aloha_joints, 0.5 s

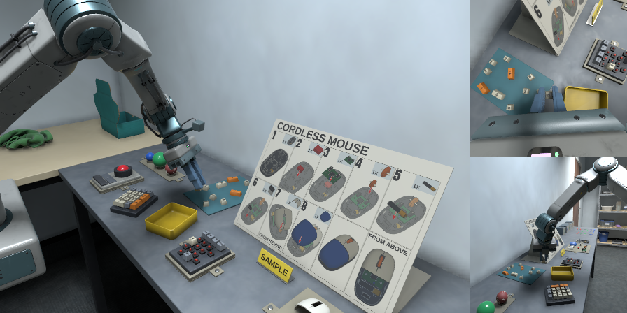R joints 42 50 56 116 91 -61 124, 569 -81 91, 25 -39 -89, -84 -55 0, 14. Torso joints 528. Camera 138 -791 505, 57 73 -38, 79 -62 -1
[0.736, 0.875, 0.983, 2.022, 1.583, -1.056, 2.164, 0.13, 0.528]

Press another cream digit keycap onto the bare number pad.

[0.967, 0.791, 0.934, 2.127, 1.632, -1.026, 2.330, 0.12, 0.529]
